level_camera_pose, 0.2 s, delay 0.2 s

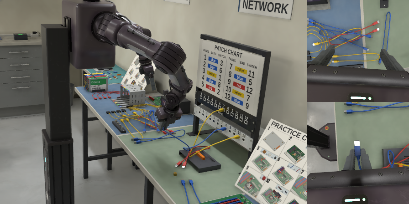R 73 640 1564, -21 87 44, 90 0 43, 13. L 10 547 1950, 24 97 6, 25 0 -97, 110. Base. Camera 805, 1 31 95, 100 -4 0
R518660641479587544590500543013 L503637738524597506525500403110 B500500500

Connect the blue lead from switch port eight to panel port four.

R526654647493587548599501513000
